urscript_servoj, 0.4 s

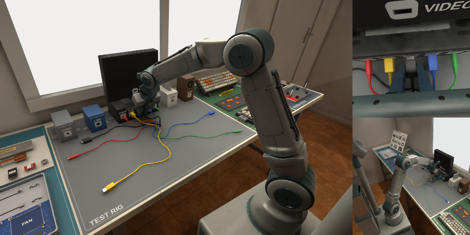R joints -25 26 -4 95 -9 34 22, 638 207 44, 44 5 -90, 11 -99 0, 20. Torso joints 340. Camera -73 477 505, 71 -45 -54, -51 -86 4
servoj([-0.4421, 0.4534, -0.0730, 1.6638, -0.1605, 0.5887, 0.3841])
rq_move(209)
set_torso([0.340])

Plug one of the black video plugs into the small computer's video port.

servoj([-0.4264, 0.4944, -0.0660, 1.5988, -0.1509, 0.6051, 0.3668])
rq_move(255)
